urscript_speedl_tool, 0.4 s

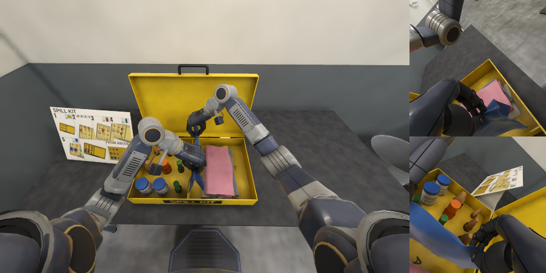R -36 490 423, 0 100 0, -100 0 1, 0, tips 17 44 121, 25 59 125, 6 58 124, -10 43 56, -22 42 51. L -38 492 243, 0 100 0, -100 0 2, 0, tips 14 -42 123, 24 -55 125, 5 -55 125, -10 -43 56, -22 -42 51. Base. Head 0 50. Camera 699, 0 77 64, 100 0 0

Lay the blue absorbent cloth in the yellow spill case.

speedl(in_tool([0.001, -0.044, 0.076, -0.06, 0.01, 0.00]), a=5) # right
rq_move(255) # right
set_thumb([0.000, 0.000, 0.000]) # right
set_index([0.000, 0.000, 0.000]) # right
set_middle([0.000, 0.000, 0.000]) # right
set_ring([0.000, 0.000, 0.000]) # right
set_little([0.000, 0.000, 0.000]) # right
speedl(in_tool([-0.001, -0.051, 0.070, -0.06, 0.01, -0.02]), a=5) # left
rq_move(255) # left
set_thumb([0.000, 0.000, 0.000]) # left
set_index([0.000, 0.000, 0.000]) # left
set_middle([0.000, 0.000, 0.000]) # left
set_ring([0.000, 0.000, 0.000]) # left
set_little([0.000, 0.000, 0.000]) # left
set_base([0.000, 0.000, 0.000])
set_head([0.00, 0.00])
